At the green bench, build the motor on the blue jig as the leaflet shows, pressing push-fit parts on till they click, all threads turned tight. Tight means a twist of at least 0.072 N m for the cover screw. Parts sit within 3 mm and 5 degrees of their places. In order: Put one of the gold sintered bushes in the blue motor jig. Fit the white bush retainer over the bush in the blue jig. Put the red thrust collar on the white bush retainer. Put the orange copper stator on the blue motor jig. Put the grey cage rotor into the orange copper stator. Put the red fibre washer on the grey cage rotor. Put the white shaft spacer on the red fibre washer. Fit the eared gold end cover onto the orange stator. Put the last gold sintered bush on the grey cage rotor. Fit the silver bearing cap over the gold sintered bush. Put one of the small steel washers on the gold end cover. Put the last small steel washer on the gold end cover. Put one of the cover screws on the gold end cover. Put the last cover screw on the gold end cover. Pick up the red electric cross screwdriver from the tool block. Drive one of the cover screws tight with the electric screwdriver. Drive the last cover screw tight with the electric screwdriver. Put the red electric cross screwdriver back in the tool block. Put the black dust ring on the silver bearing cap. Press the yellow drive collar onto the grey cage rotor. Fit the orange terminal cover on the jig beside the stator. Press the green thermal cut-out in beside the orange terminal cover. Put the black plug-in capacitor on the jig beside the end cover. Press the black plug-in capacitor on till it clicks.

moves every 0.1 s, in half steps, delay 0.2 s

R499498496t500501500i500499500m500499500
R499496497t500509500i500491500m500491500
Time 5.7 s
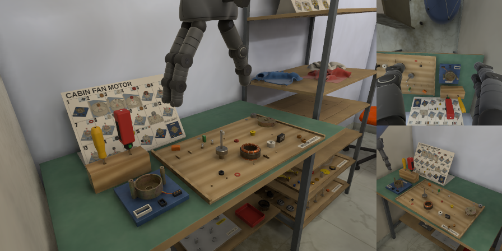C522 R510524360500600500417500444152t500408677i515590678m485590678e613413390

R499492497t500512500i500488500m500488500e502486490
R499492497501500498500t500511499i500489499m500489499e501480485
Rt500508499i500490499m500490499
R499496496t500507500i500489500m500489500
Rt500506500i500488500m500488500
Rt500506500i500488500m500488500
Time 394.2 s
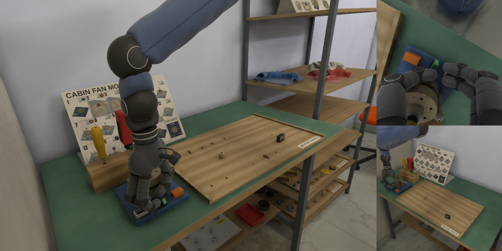C522 R473600369501600501449502414010t500484657i515516660m485517660e551458416

hold
R507520488t500490510
R507512488
R508506490t500490510
R507500492t500490509
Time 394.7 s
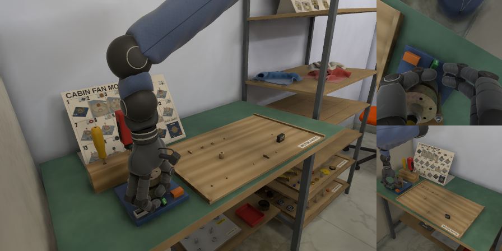C522 R473599369501600501449501414011t500483658i515516660m485517660e551458416

R507496494
R504492495
R503488497t500494504
R501486496
Rt500502498
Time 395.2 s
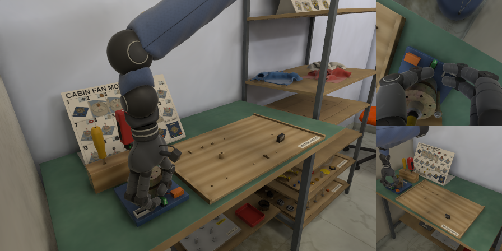C522 R473597368501600501449501414019t500475665i515516660m485517660e552457417

Rt500506494
Rt500507493
hold
R501498498
hold
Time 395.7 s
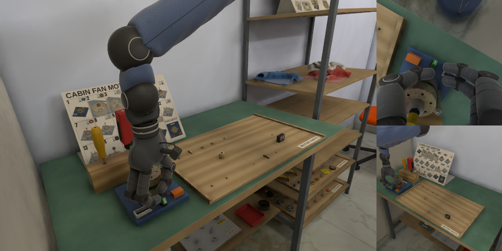C522 R473596368501600500449501414014t500480660i515516660m485517660e553456417

hold
hold
hold
R507500498500502500500i500501500e504498501
R515502499500504500500
R523502500500506500500
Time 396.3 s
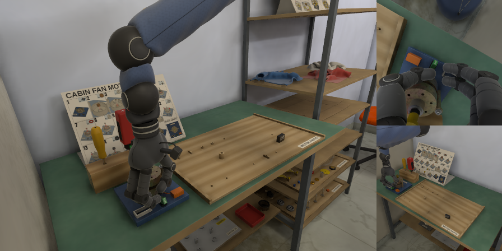C522 R474596368501600500448501414013t500481659i515516660m485517660e553456417

R526508499500506500500
R517510500500506500500
R507516498
R501516498
R499512497502500501500
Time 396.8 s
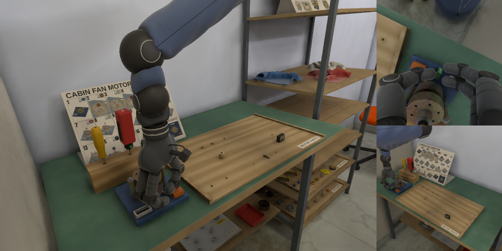C522 R479599369501600500444500417013t500482658i515517660m485517660e557458419

hold
hold
hold
Rt500505500i500495500m500495500
hold
Ri500495500
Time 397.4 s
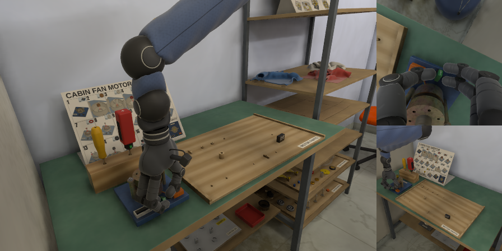C522 R479600369500600501444501417013t500482658i515517660m485517660e557459419

Rt500504500i500495500m500495500
Rt500499500i500495500m500500501
Rt500499500i500499500m500499500
Rt500501499i500500499m500498499
Rt500503498i500500498m500497498
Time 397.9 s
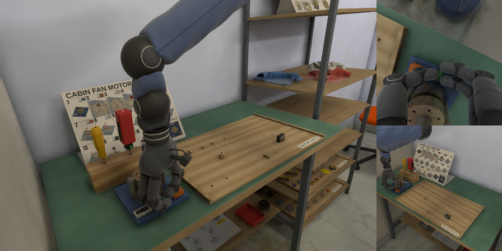C522 R479600369500600501444501417002t500487659i515510660m485512661e557459419

Ri500499499
hold
Ri500499500
hold
Rt500502499
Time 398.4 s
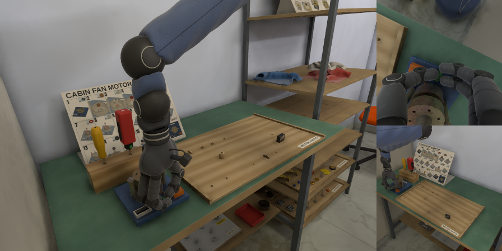C522 R479600369500600501444501417001t500487658i515509659m485512660e557459419

R501496496m500496498
R501490496
R501482496
R499474496
R499472496
R499472496
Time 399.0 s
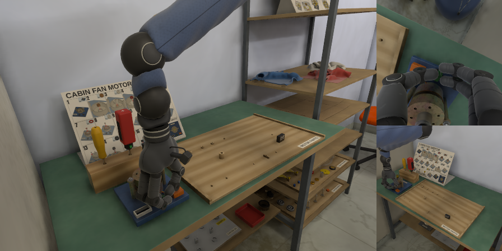C522 R479598369500600501444501417001t500487658i515508659m485512660e557458419

R499480496
R499490496
hold
hold
hold
hold
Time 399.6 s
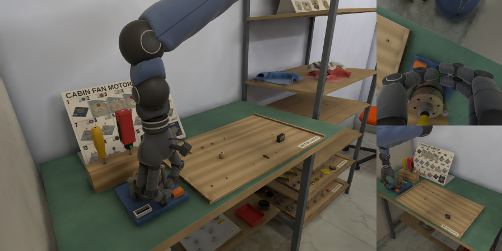C522 R479593368500600501444501417001t500487658i515508659m485512660e558455420

R501488498
R500478500
R507474509
R516476521
R526482535
R534488547498504499500
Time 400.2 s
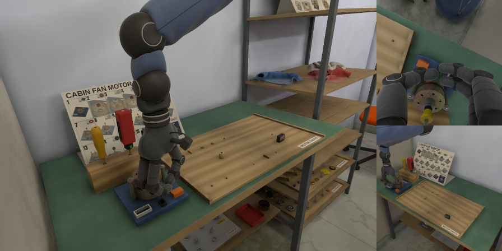C522 R481589371500600501444501417001t500487658i515508659m485512660e561452421

R538490554491514495500
R538490559486526491500e558498523
R534490559479540488500e562508523
R527492559473550486500e563520521
R520494556469554486500
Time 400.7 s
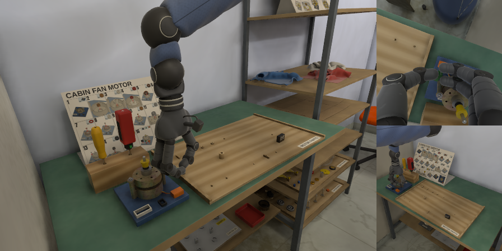C522 R491587385505599490430496429001t500487658i515508659m485512660e577451428

R516496555466556489500
R515496552465556496500
R516496550464556500500
R516496549464556504500
R515498546466556507500e609558506
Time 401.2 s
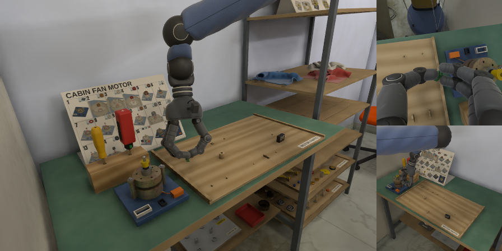C522 R496586400498591458404487476001t500487658i515508659m485512660e598462432

R515498546466554511500e615562500
R516498544467554515500e624568492
R518498545469552521500
R518498545472552524500
R520500545476550525500
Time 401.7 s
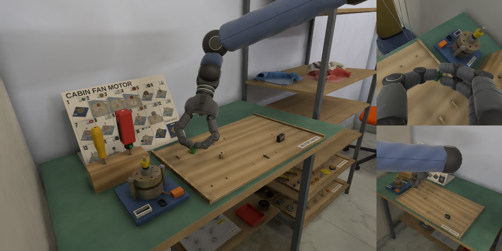C522 R499585412464573442407477529001t500487658i515508659m485512660e629478432

R516502542480546525500
R514512533485542524500
R509526522489538524500
R504538508492532523500
R501546498493526519500e546560461
